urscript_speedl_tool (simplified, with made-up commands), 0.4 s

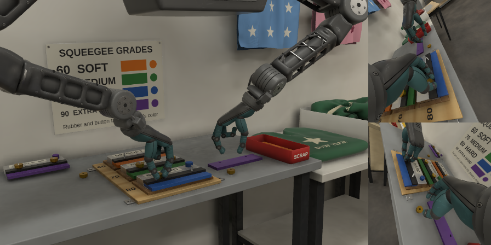R 125 310 1080, 0 100 0, -96 0 26, 34, tips 15 23 124, 24 71 126, 7 72 126, -10 40 65. L -76 335 961, 0 100 0, -74 0 -67, 12, tips 21 -34 124, 23 -58 125, 7 -63 125, -11 -43 56. Base. Camera 1236, -1 21 98, 100 3 0

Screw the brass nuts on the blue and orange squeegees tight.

right: speedl(in_tool([-0.001, -0.002, 0.039, -0.01, -0.01, 1.04]), a=5)
right: rq_move(164)
right: set_thumb([0.000, 0.000, 0.000])
right: set_index([0.000, 0.000, 0.000])
right: set_middle([0.000, 0.000, 0.000])
right: set_ring([0.000, 0.000, 0.000])
left: speedl(in_tool([-0.019, 0.007, -0.054, 0.00, 0.00, -0.09]), a=5)
left: rq_move(195)
left: set_thumb([0.000, 0.021, 0.002])
left: set_index([0.003, -0.023, 0.001])
left: set_middle([0.000, -0.017, 0.002])
left: set_ring([-0.001, 0.002, 0.008])
set_base([0.000, 0.000, 0.000])
